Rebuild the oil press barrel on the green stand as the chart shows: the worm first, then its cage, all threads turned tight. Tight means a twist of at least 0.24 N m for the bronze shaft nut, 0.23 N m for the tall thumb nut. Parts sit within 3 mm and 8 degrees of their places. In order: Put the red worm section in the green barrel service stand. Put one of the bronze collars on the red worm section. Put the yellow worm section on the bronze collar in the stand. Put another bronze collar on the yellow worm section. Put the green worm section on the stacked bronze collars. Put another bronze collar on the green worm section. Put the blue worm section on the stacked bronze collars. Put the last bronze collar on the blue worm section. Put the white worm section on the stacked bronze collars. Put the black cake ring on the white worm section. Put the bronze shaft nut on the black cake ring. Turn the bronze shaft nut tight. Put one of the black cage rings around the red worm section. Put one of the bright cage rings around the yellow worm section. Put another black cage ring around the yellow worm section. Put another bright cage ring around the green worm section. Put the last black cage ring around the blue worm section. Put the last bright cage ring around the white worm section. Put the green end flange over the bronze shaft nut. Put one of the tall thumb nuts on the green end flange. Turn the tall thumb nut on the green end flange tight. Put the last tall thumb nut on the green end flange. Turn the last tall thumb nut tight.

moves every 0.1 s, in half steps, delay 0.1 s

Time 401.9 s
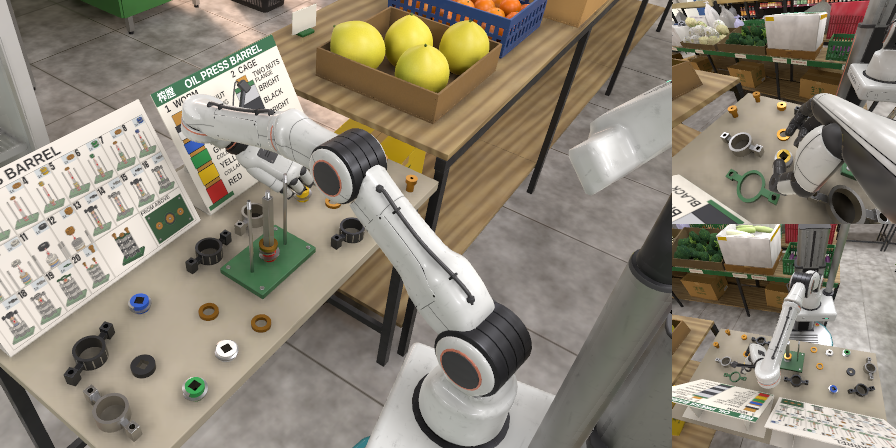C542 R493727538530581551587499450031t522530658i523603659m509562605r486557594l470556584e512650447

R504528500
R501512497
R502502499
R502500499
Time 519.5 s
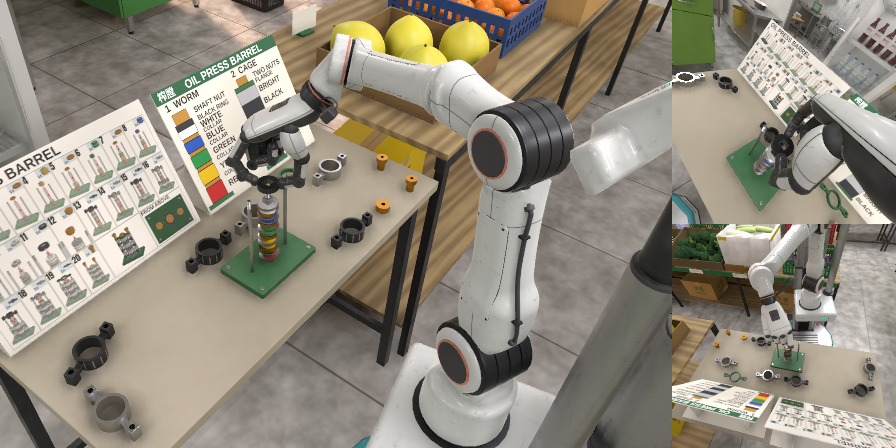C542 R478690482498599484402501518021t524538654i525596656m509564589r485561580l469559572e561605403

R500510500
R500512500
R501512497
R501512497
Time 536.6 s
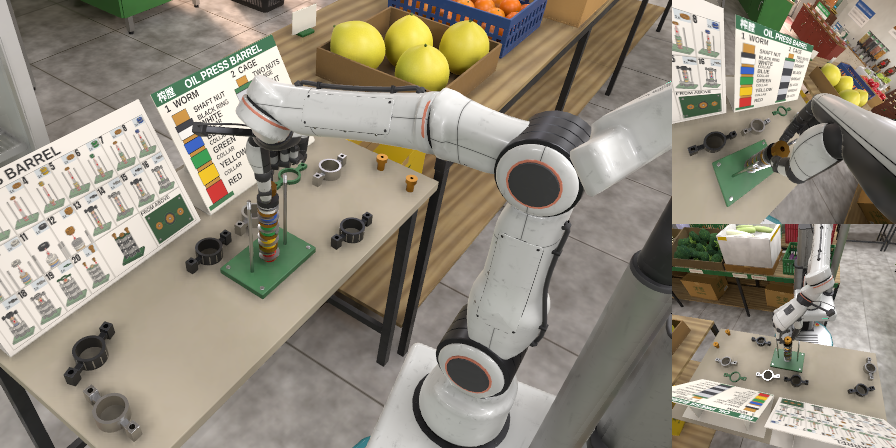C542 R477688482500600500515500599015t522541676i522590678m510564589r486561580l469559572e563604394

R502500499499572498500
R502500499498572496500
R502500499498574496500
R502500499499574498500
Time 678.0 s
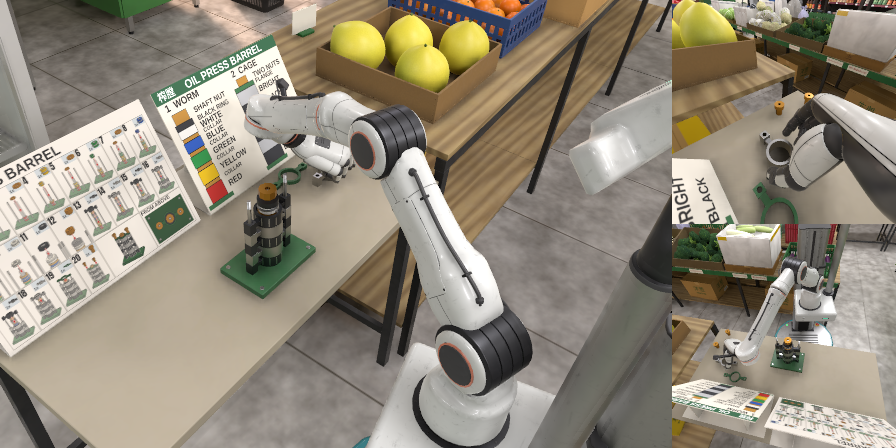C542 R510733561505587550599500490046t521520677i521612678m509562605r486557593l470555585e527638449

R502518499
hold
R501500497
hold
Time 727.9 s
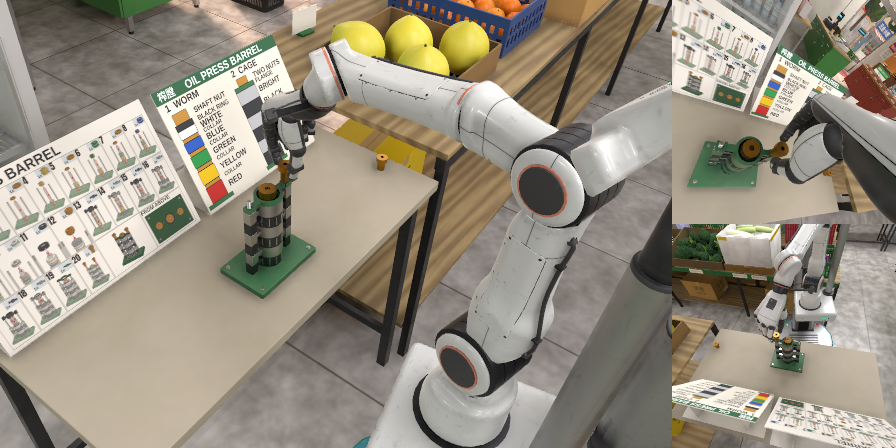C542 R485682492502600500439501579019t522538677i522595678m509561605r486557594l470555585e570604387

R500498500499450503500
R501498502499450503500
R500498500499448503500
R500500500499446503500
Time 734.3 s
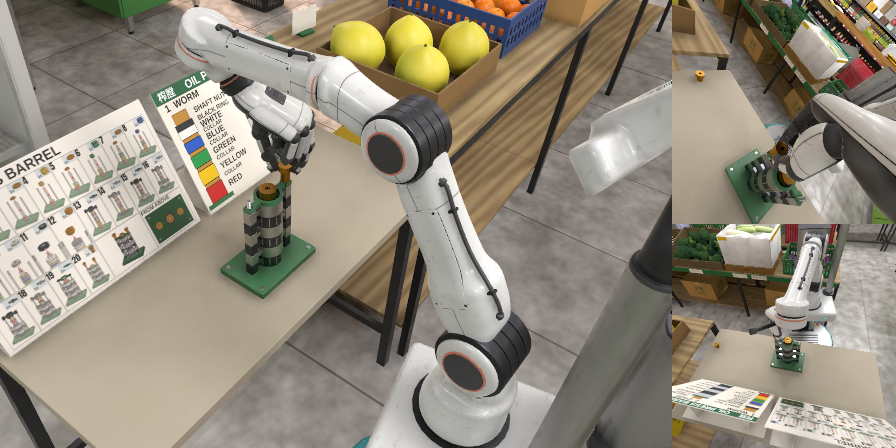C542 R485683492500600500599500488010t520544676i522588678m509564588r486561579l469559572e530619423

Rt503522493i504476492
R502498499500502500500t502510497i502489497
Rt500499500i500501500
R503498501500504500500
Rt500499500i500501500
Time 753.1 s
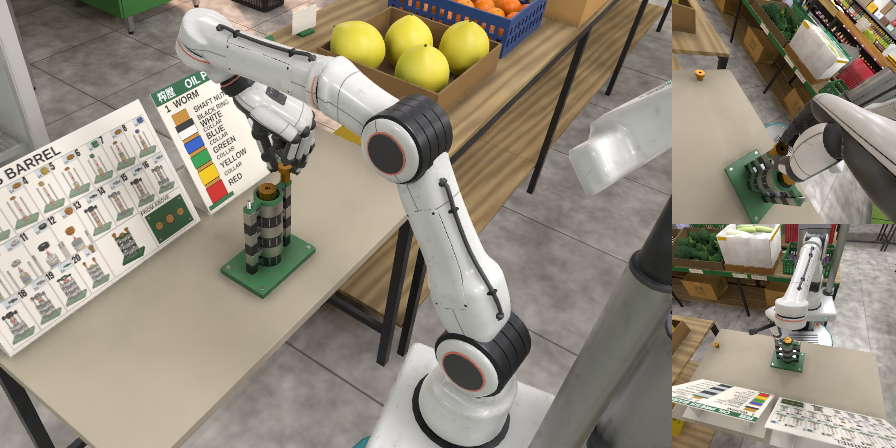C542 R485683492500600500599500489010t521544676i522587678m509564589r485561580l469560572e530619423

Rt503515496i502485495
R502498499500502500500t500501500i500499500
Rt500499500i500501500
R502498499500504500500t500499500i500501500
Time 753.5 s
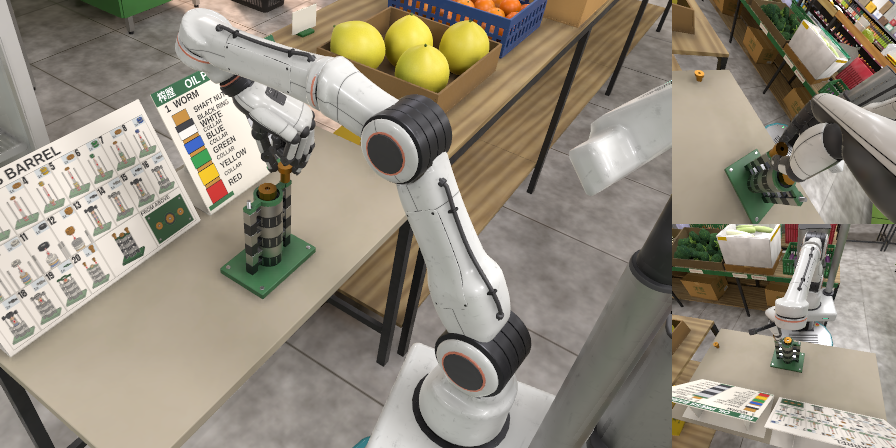C542 R485683492501600500599499488013t521542677i522589679m509564589r485561580l469560572e530619423

Rt501499500i500501500
R502498499500502500500t500498500i499502500
R502498499500492500500t500495500i499506500m500500503r500498503l500499502
R502498499500468500500t500496500i500505499m500498510r500499505l501497508
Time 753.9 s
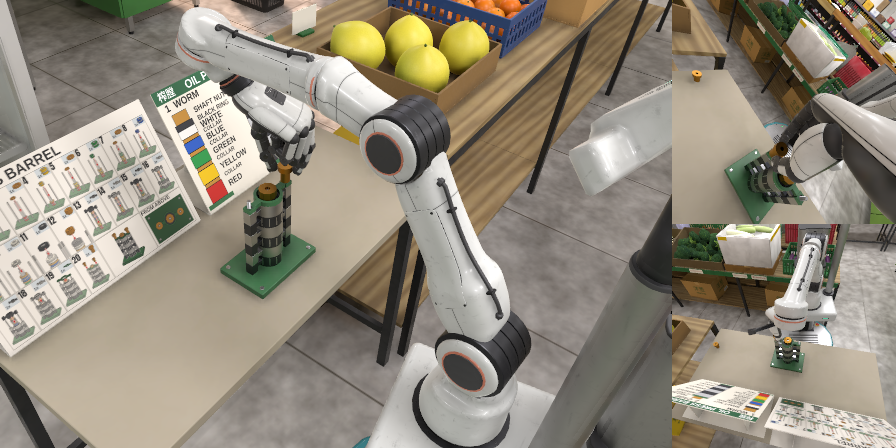C542 R485683492501600500599499489018t521539676i521592679m509564589r485560580l468559572e529619423

R503498497501446502500t500499500m500499507r501496507l501498505
R503496497501434502500m500497507r500498508l502497505
R502496499501426502500m499498506r500499507l501498504
R500496500500424500500l501498504
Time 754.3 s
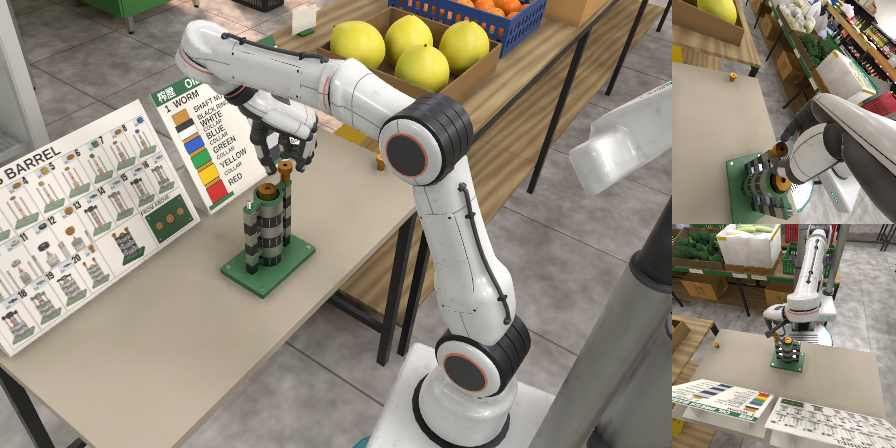C542 R485683492501600499594500534019t521538676i522596678m509560600r486557590l470555580e538612414

R501496497503424501500m500500503r500500503
R501496497503424501500m500501503r500500502l501500502
R501498497501424502500l500501502
R502498499501424502500
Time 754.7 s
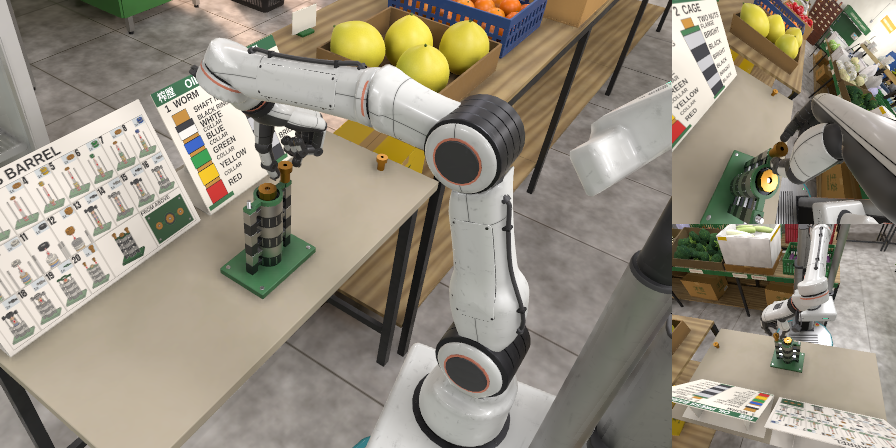C542 R485683492502600499560500580019t521538677i522596678m509560604r486557593l470555584e551606403

R502496499502424504500m500501502
R501496497502424504500
R501498497502424504500
R502498499502424504500
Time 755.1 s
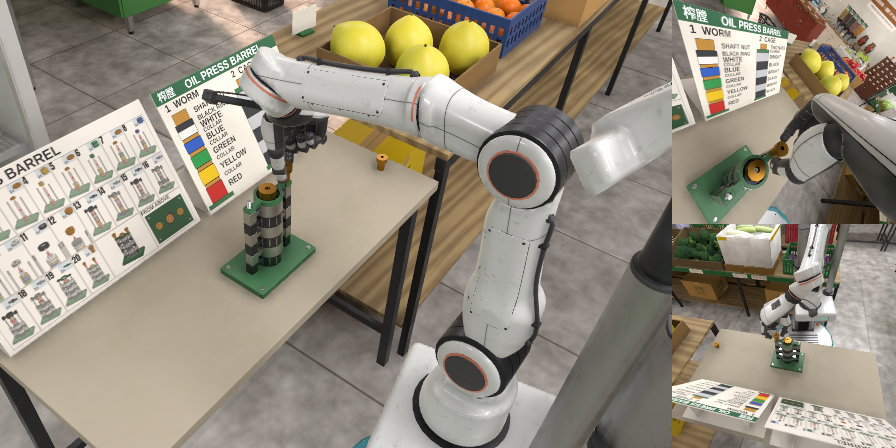C542 R485683492502600499508501600019t521538677i522596678m509561605r486557594l470555584e565604393

R502496499502428504500
R502496499502436504500
R502498499502442504500
R503498501502446504500
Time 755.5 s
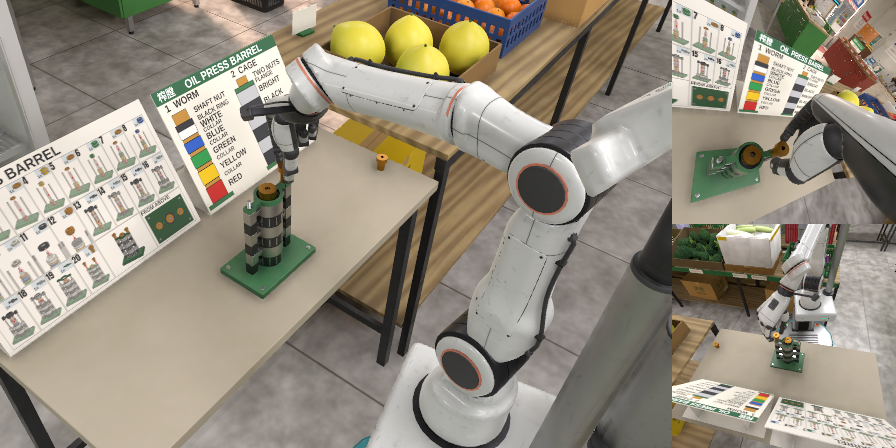C542 R485683492502600500459501591019t521538677i522596678m509561605r486557594l470555584e571604388

R503496501500450504500
R503498501499450503500
R501498502501450502500
R500500500499450503500
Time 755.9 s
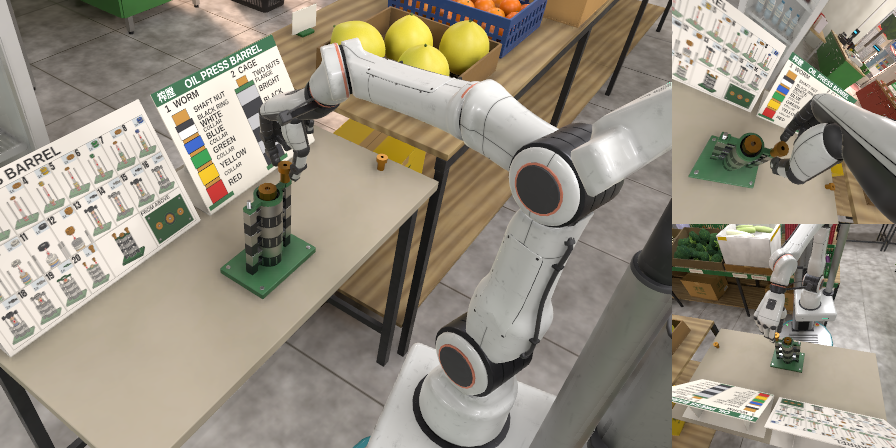C542 R485683492502600501428501569019t521538677i522596678m509561605r486557594l470555584e570604388

R502500499499450503500
R500498500499448503500
R500498500499452503500
R501498502499470503500
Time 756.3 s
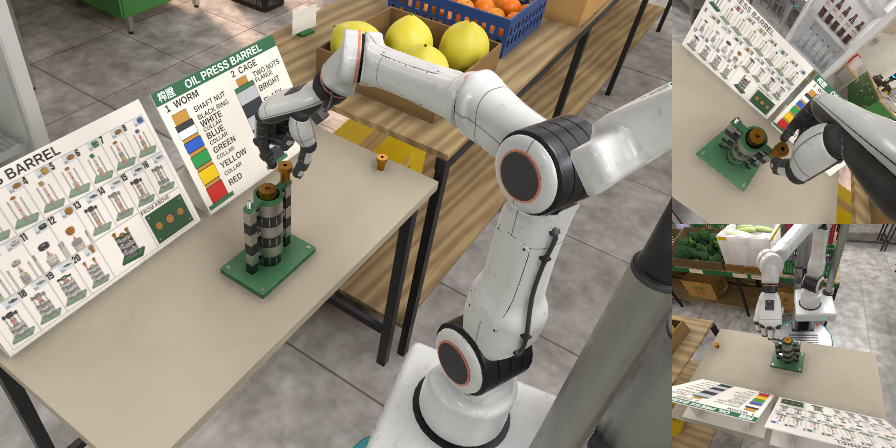C542 R485683492501600501409500542019t521538676i522596678m509561605r486557594l470555584e567604392

R501500502498488501500
hold
hold
hold
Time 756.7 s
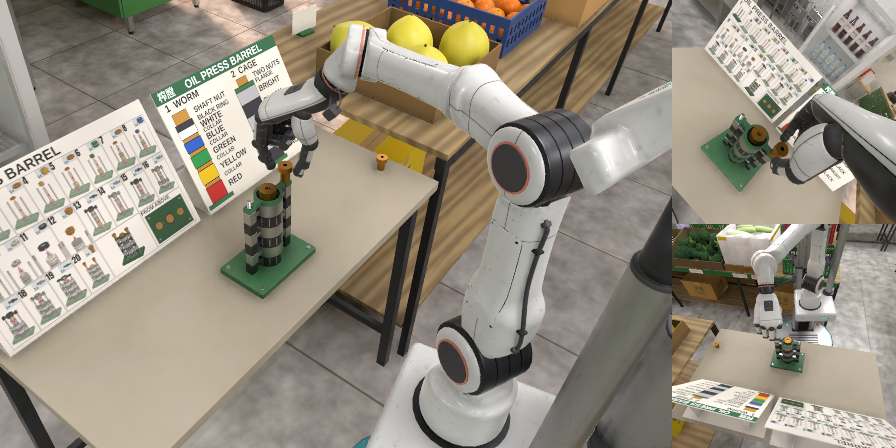C542 R485683492500600501406500533019t521538676i522596678m509561605r486557594l470555584e565604395

R501498497
R501498497500502500500t500505500i499497500
hold
R502500499500502500500t500504500i500496500
R500500500500504500500t500504500i500496500
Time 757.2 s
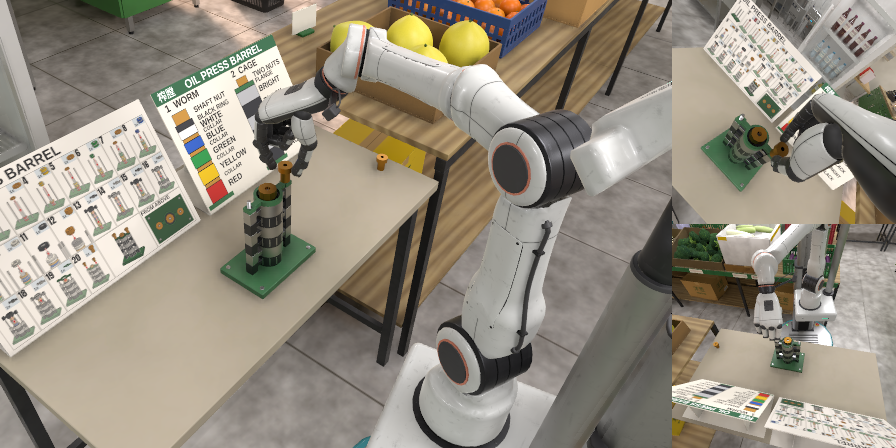C542 R485683492500600501406500534014t521542677i521594678m509561605r486557594l470555584e565604395

Rt500499500i500496500
R500498500500502500500i500496500
R502500499500512500500i500496500
R502500499500526500500i500495500
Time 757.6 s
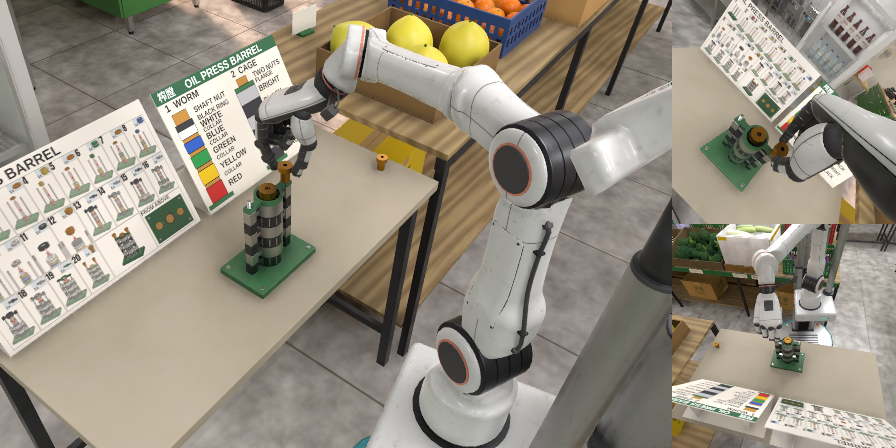C542 R485683492500600500407500537013t521541677i522590678m509561605r486557594l470555584e565604394

R501500497500540500500t501505499i501496499
R502498499500548500500t501515496i502486495m500500496r500500497l501501497
R504500498502550499500t503525493i504477492m500499495r500500496l501501496
R502498499502550499500t503526492i504474491m500500495r500500496
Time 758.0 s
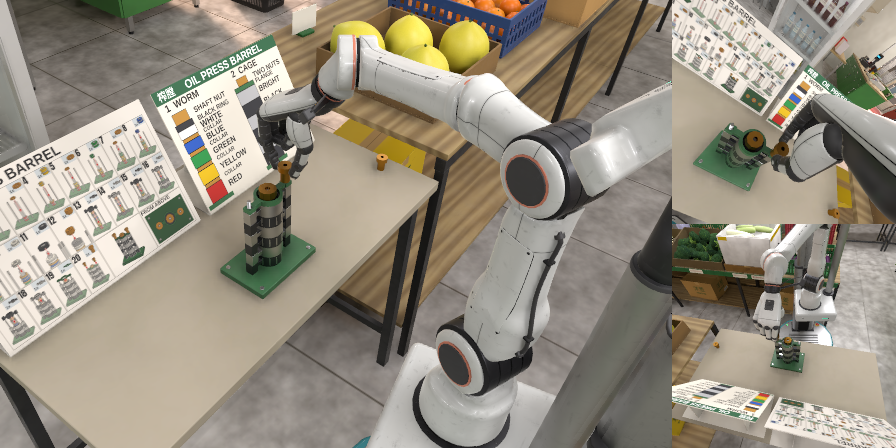C542 R485683492500600499426501567009t521544676i522588678m509561602r486557591l470556582e569604388

R502498499502550499500m500500495r500500496l501501496
R502498499502548499500i504473490m500500495r500500496
R502498499502550499500m500500496r500501496l501501497
R502498499501554497500m500500496r500501496l500501497
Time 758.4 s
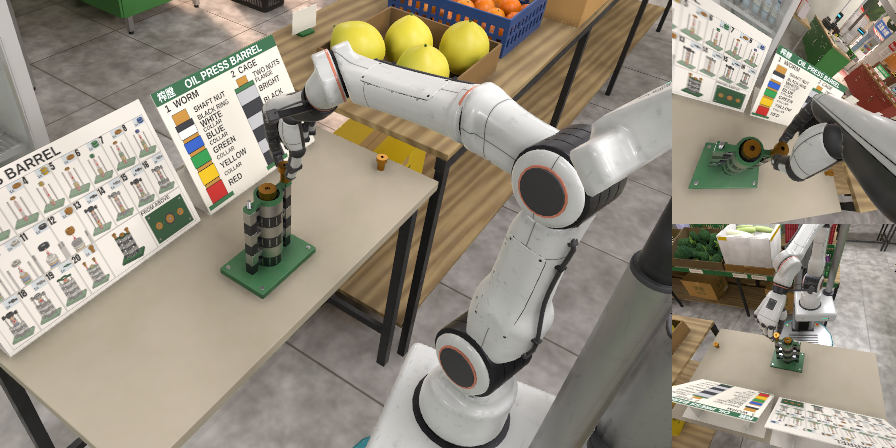C542 R485683492499600500455500589009t522545676i522588678m509562596r486557586l470557577e571604387

R502498499501558497500m500500496r500501496l500501497
R502498499501566497500m500500496r500501496l500501497
R502498499501572497500t502525492m500501496l500501497
R502498499501574497500r499502498
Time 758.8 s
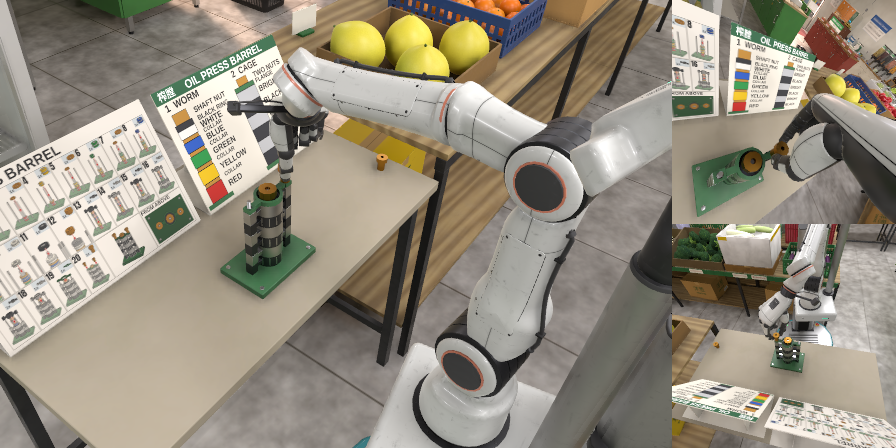C542 R485683492499600500502500600009t522545676i522588678m510562591r486559581l470559573e567604391

R502498499499576498500m500502498r499502498l500501499
R502498499498576496500
R502498499498576496500
R502496499498576496500
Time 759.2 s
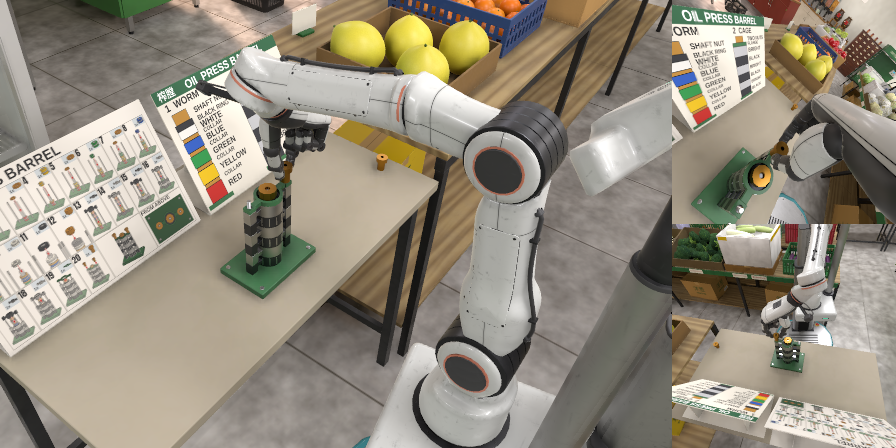C542 R485683492499600501555500583010t522544676i522587678m510564589r486560580l469560572e555605401

R502496499498576496500
R504496498497576499500
R504496498497576499500
R504496498497576499500
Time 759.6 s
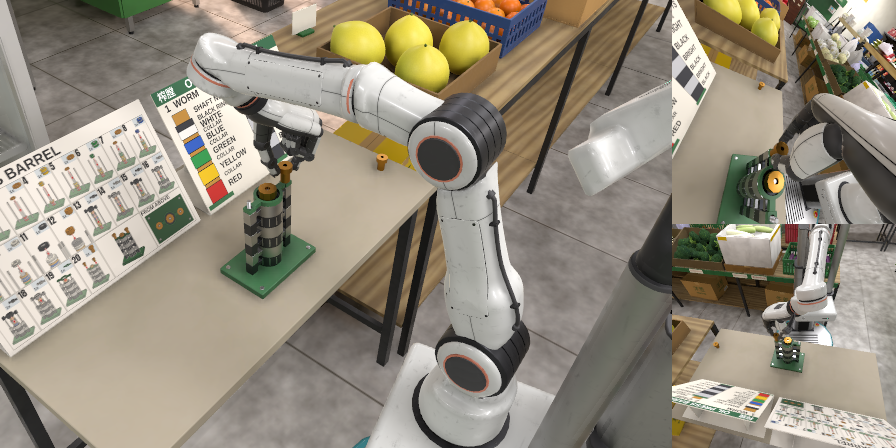C542 R485683492499600501592500540010t522544676i522587678m510564589r486560580l469560572e540611411

R502496499497574499500
R502496499497566499500
R501496497497552499500
R501496497497528499500t500526491r500501499
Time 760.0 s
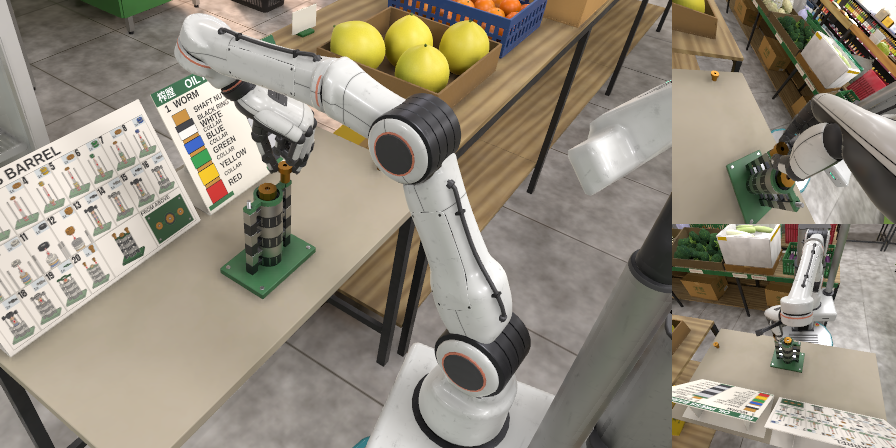C542 R485683492500600500600500492010t522544676i522587678m510564589r486560580l469560572e531618422

hold
hold
R503496497500500500500t501524492i504476491
R503496497500502500500t500512497i502488497
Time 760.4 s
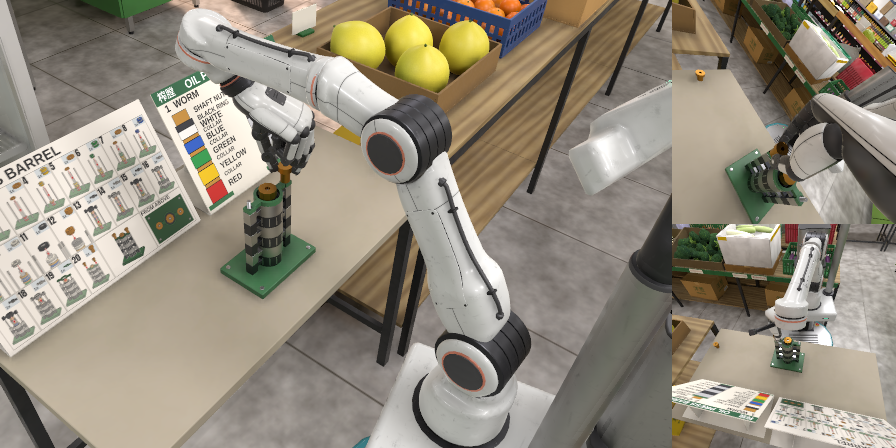C542 R485683492500600500599500488010t522544676i522587678m510564589r486561579l469560572e530619423

R503496497500502500500t500500499i500501500
R503496497500502500500t500499500
R503498497500502500500t500499500i500501500
R502498499500502500500t500499500i500501500
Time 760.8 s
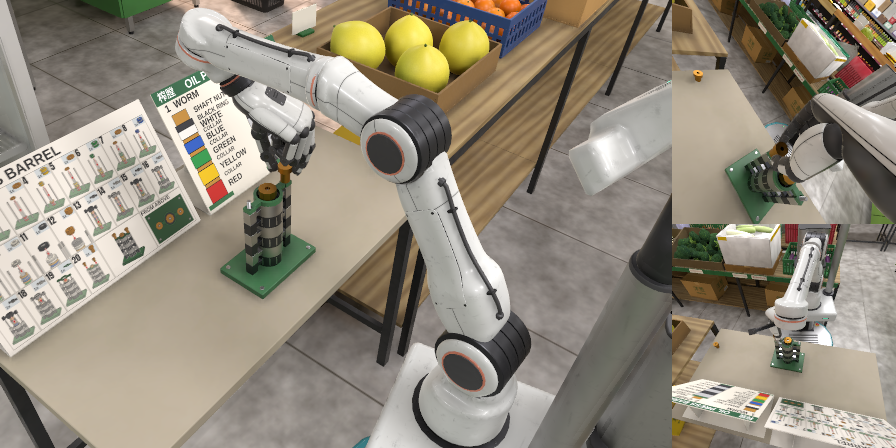C542 R485683492500600500599500487014t522542676i522590678m510564589r486561579l469560572e530619423

R502498499500498500500t500498500i500503500
R502498499500480500500t500496500i499505500m500501504r500499502l500499502
R504498498500458500500m499497509r500497509l501497507
R501498497500442500500m499499506r500498506l500498505
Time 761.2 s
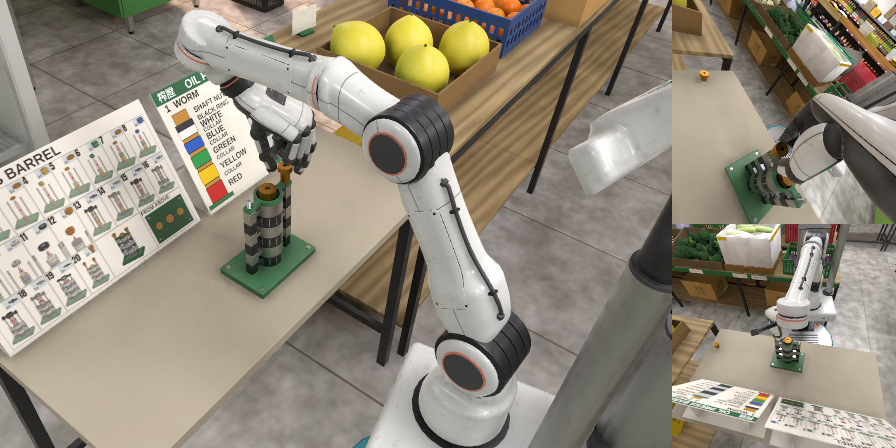C542 R485683492501600500600499502019t522538676i521595678m510563594r486559583l469558575e532617420

R501498497500434500500m499499509r500499504l501498507
R502498499501430502500m500500507r500500503l501499506
R502498499501428502500m500500507l501499505
R501496497501428502500r500500503
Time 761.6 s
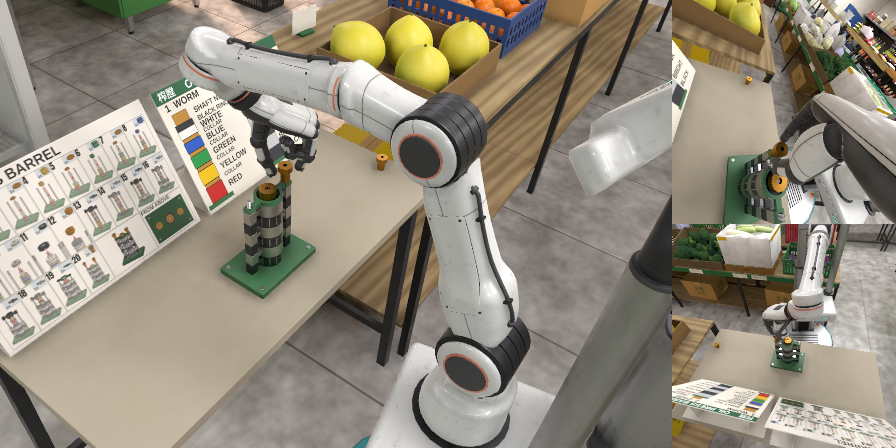C542 R485683492501600499586500550020t522538676i521596678m509562603r486558589l470556583e541610410

R501496497503428501500m500500502r500500503l500500502
R501496497503430501500r500500503
R502498499501428502500m500500501
R502498499502430504500r500499502
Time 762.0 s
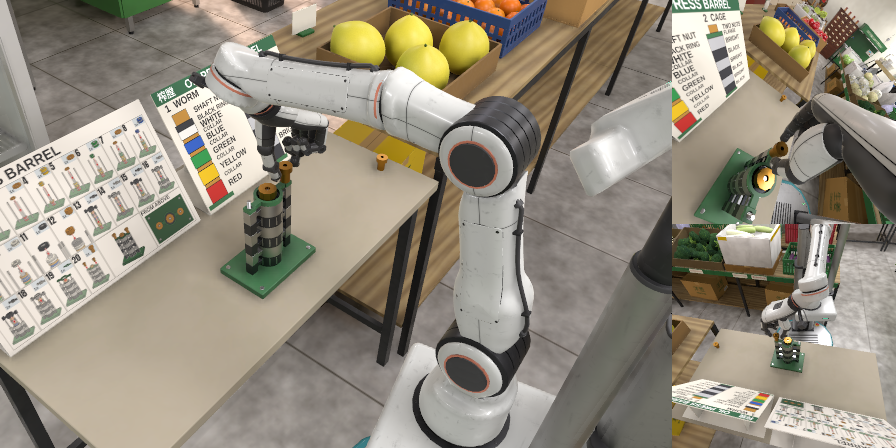C542 R485683492502600499549500587020t522538676i521596678m509561605r486558592l469556585e555605400

R502498499502428504500
R501496497502430504500
R502498499502430504500
R504498498502430504500
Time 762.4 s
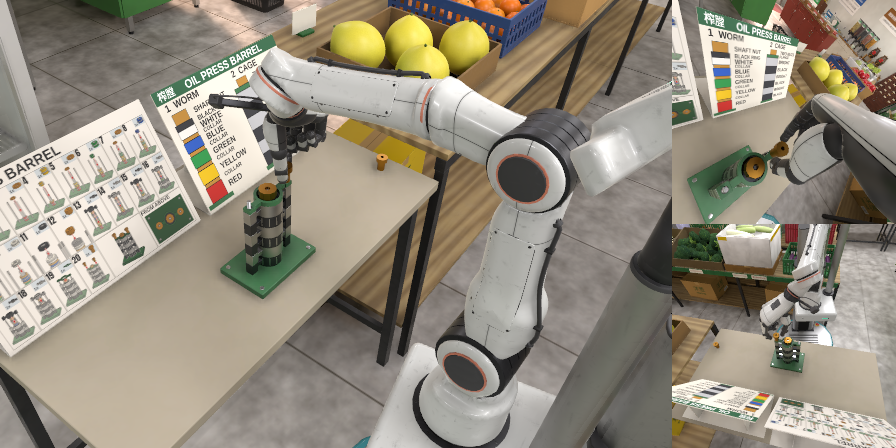C542 R485683492501600499497501600020t522538676i521596678m509561605r486557594l469556585e567604392

R504498498501432502500
R502496499502438504500
R500498500502444504500
R503498501502450504500
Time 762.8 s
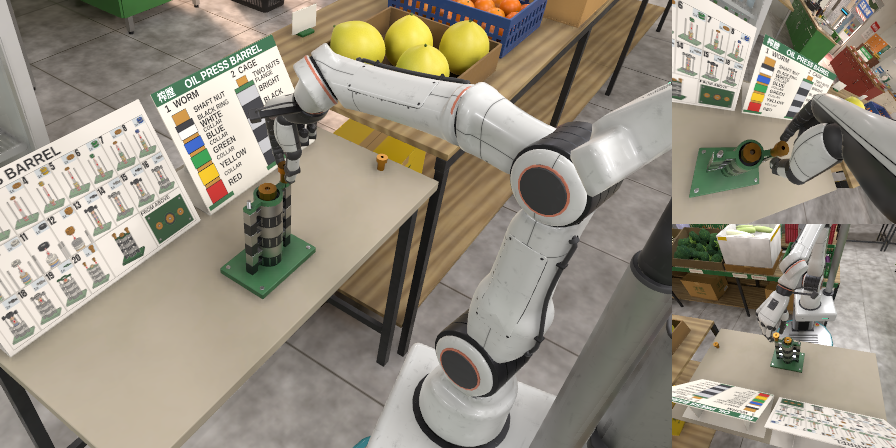C542 R485683492501600500452501588020t522538676i521596678m509561605r486557594l469556585e571604387

R503498501499454503500
R503498501499454503500
R500500500499452503500
R500500500499450503500
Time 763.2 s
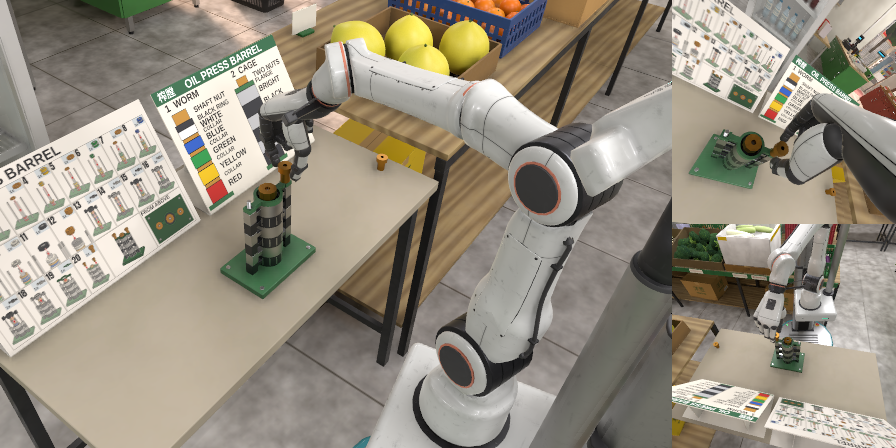C542 R485683492501600501425500566020t522538676i521596678m509561605r486557594l469556585e569604388

R500498500498450501500
R500500500498450501500
R500500500499454503500
R501500502499472503500
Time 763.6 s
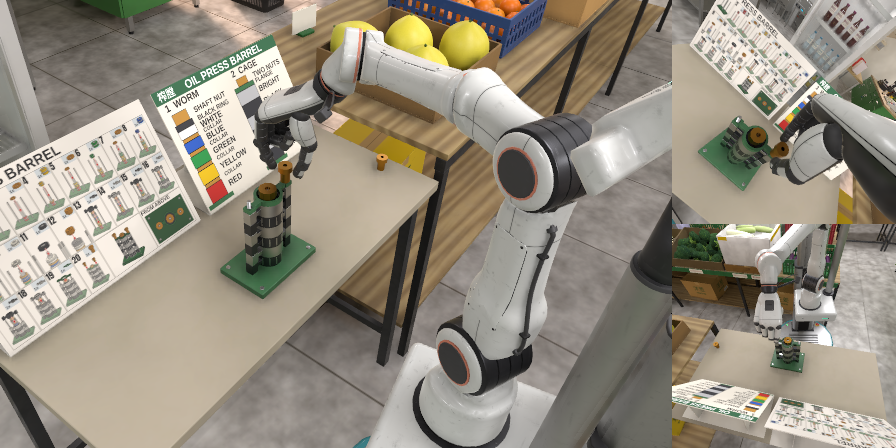C542 R485683492501600501406500534020t522538676i521596678m509561605r486557594l469556585e566604394

R500498500498490501500
hold
hold
R502500499
hold
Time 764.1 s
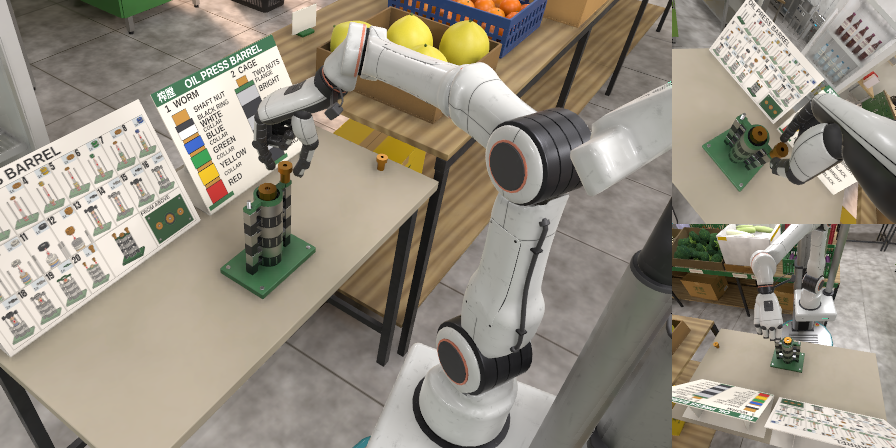C542 R485683492500600501405500530020t522538676i521596678m509561605r486557594l469556585e565604396

R502500499
hold
R500500500
R500500500
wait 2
R502500499500502500500t500504500i501494500
hold
R502498499500502500500t499504500i500494500
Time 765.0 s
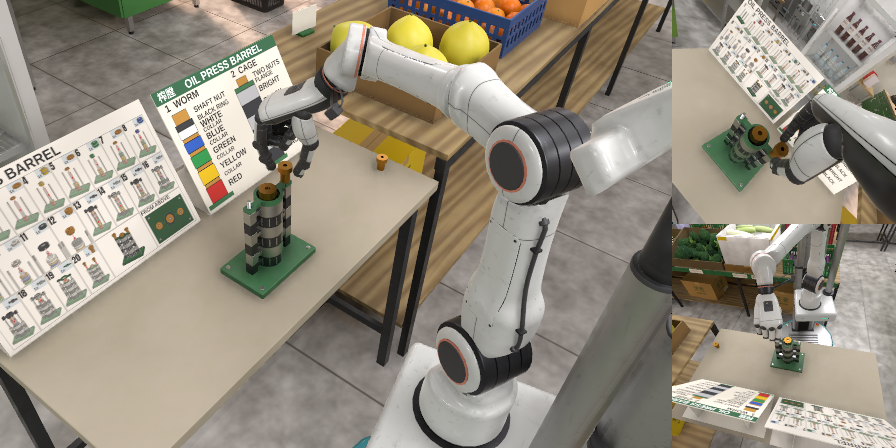C542 R485683492500600500405500531016t522540676i522592678m509561605r486557594l469556585e565604396

R500498500500502500500t500504500i500494500
R500498500500504500500t500503499i500495498l501500499
R500498500500506500500t501513496i502485495m500500497r500501497l501500497
R502498499500516500500t502523493i504477492m500499495r500500496l501500496
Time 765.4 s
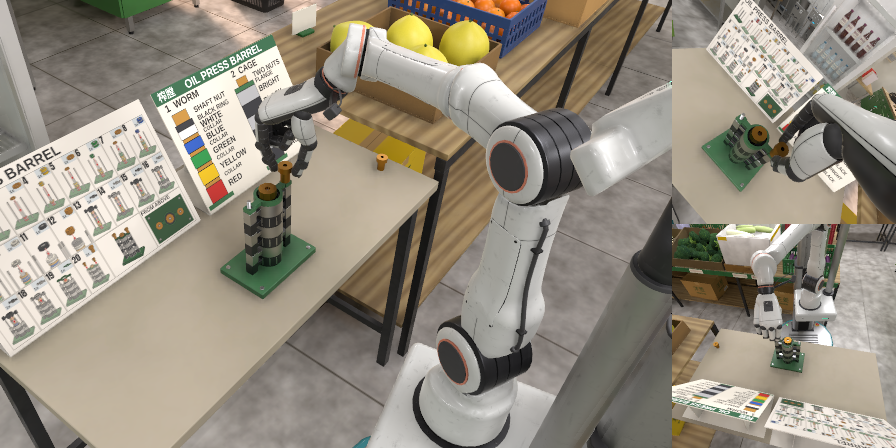C542 R485683492500600500406500533013t521541676i522589678m509562605r486557594l470556584e565604395

R502498499501530502500t503527492i504474491m500500495r500500496
R502498499502542499500m500500495r500500496l501501496
R502498499502550499500m500500495r500500496
R502498499502550499500i505474491m500500496r500501496l501501497
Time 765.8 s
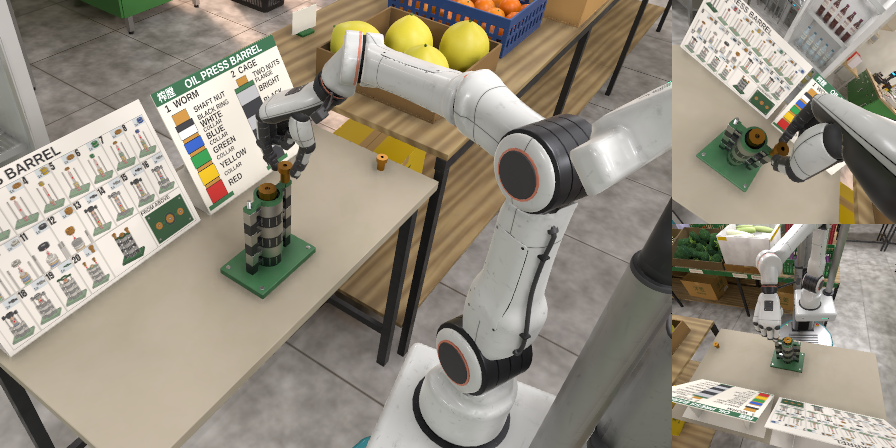C542 R485683492501600500417501555010t522543676i522588678m509562598r486557588l470557579e568604390

R502498499502548499500m500500496r499501496l500501497
R502498499502548499500m500500496r499501496l500501497
R501498497502548499500m500500496r499501496l500501497
R501498497502548499500m500501496r500501497l500501497
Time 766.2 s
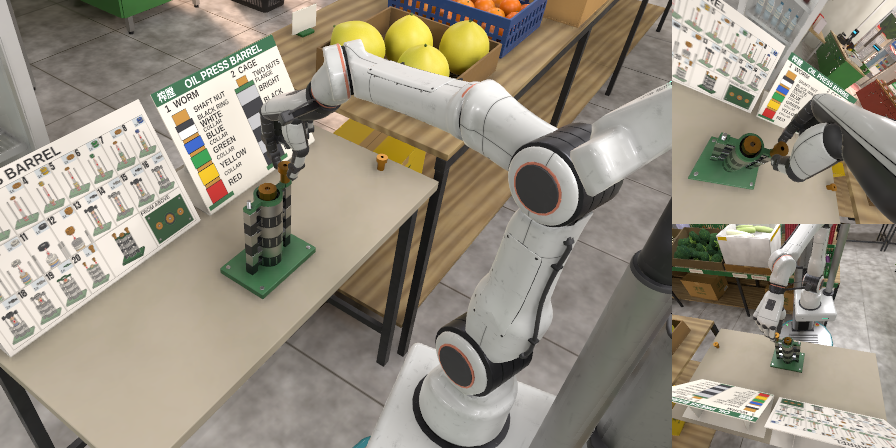C542 R485683492500600500439500579010t522543676i524588678m509562594r486558584l470558576e570604387

R502498499499550498500
R502498499499556498500m500502498r500502498l500501498
R500498500501562497500
R502498499501566497500
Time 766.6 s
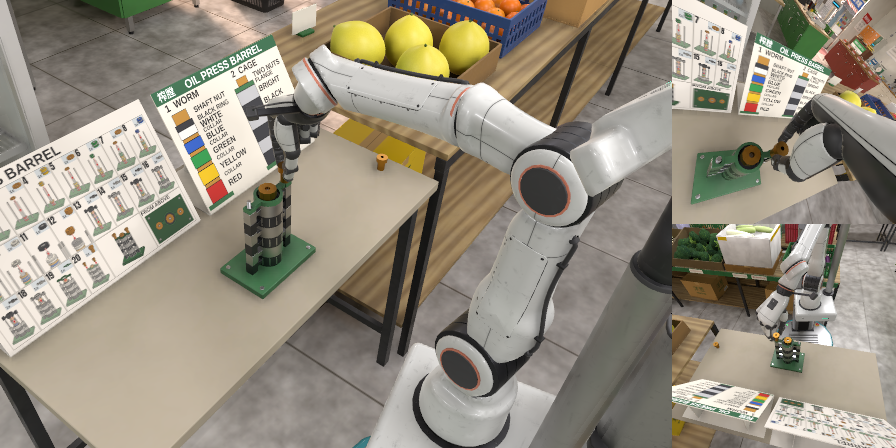C542 R485683492499600499473500596011t522544676i524588678m509563590r486559580l469559573e570604388

R502498499501568497500
R502498499498572496500
R500498500498572496500
R500498500498570496500
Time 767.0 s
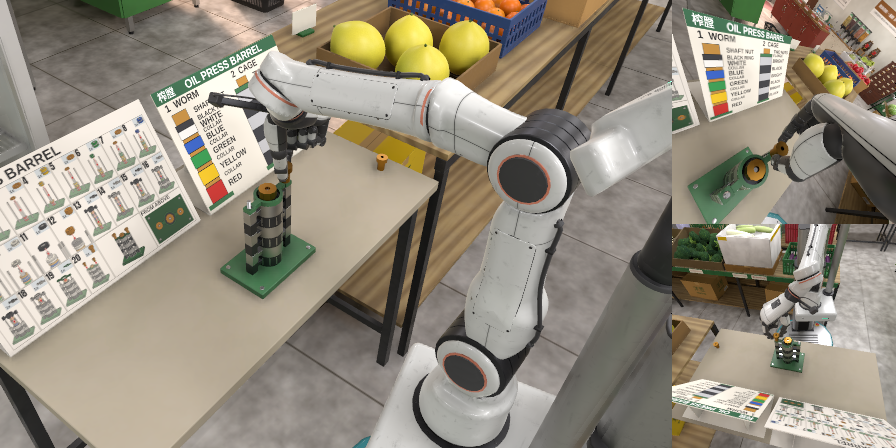C542 R485683492499600500530500595011t522543676i524588678m509564589r486560580l469560572e560605397

R502498499498570496500
R502498499497572497500
R502498499497572499500
R502498499497572499500t504526491r499501499
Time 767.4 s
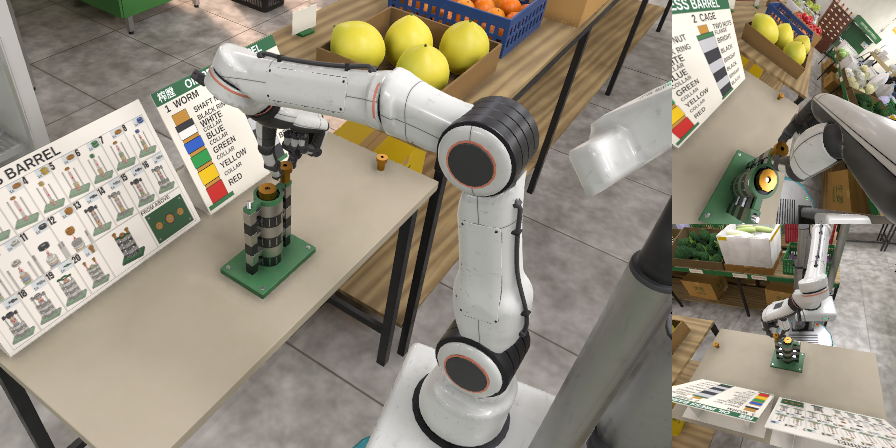C542 R485683492499600501570500572011t522543676i524587678m509564589r486560580l469560572e549607404

R502498499497570497500
R502498499497570497500
R502498499497570499500
R502498499498564501500
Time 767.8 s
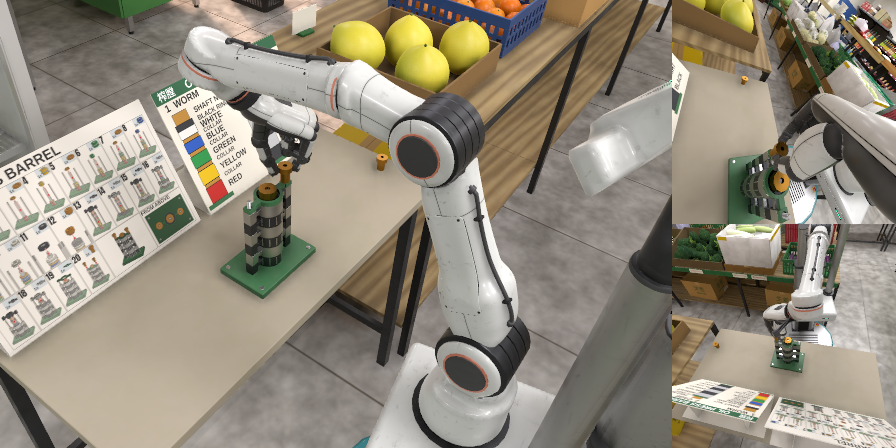C542 R485683492500600501598499520011t522543676i524587678m509564589r485561579l469560572e534615417

R502498499498552501500
R502498499497532499500
hold
hold
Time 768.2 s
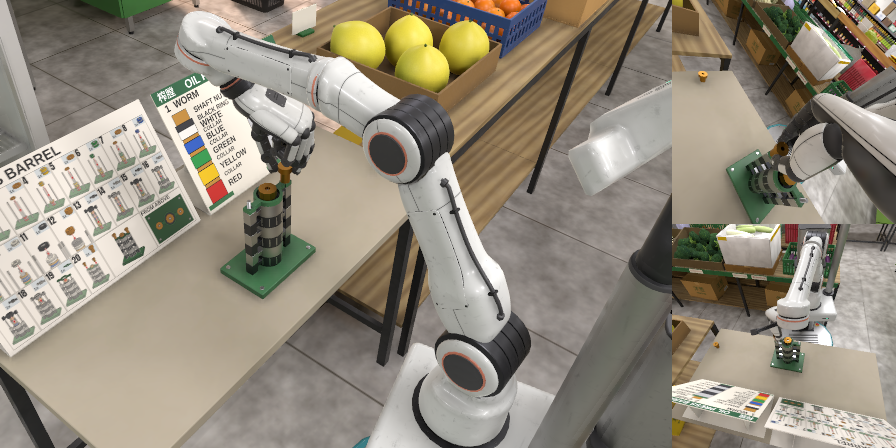C542 R485684492501600501599499488011t522543676i524588678m509564589r485561579l469560572e530619423

R502496499t505524492i502476491r500501500
Ri502475491
Rt504521494i502479493
Rt500508498i502492498
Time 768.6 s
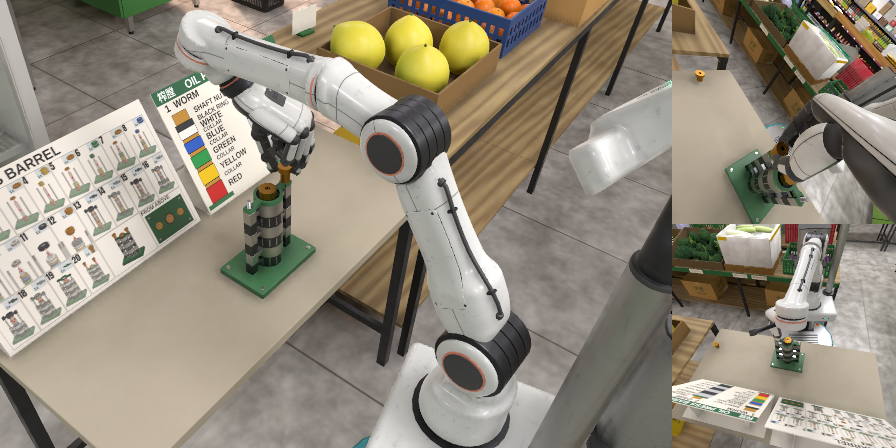C542 R485684492501600500599499489011t523543676i522588678m509564589r486561579l469560572e529619423

R502496499501502502500t499500500i502500500r500499500
R502496499501504502500t498499500i501501500
R502498499498504501500t499498500i501501500
Rt499498500i500502500
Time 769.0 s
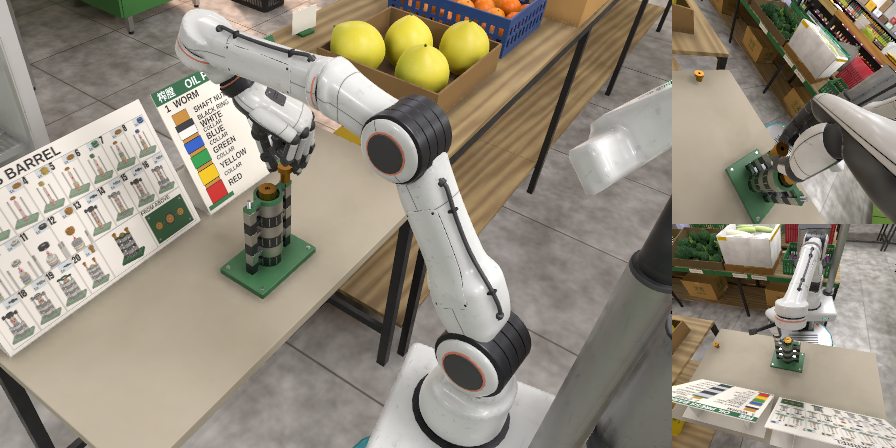C542 R485683492500600500599500487014t522541677i523590679m510564589r486560579l469560572e529619424

R504500498500500500500t500495500i500505500m500499502r500500501l500499501
R504498498500482500500t500497500i499505500m500499508r500498506l501498505
R502498499500458500500i498503499m500497510r500498505l500498504
R501498497500440500500m499498510r500498509l501498507
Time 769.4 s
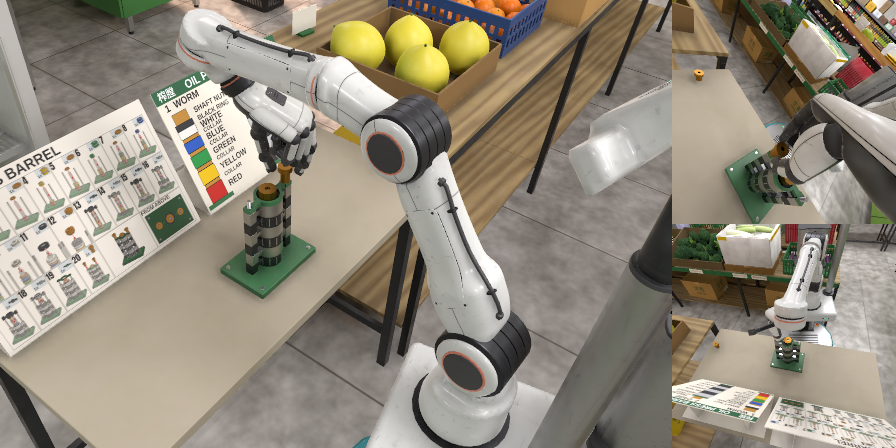C542 R485683492500600499600499496020t522538677i523595679m510563595r486559583l469558575e531617421

R501498497501432502500i499500500m499500503l500500505
R501496497501430502500m500500503r500499506l500501504
R501496497503428501500m500500503r500500503l501500502
R501498497503426501500m500500503r500500503l501500502
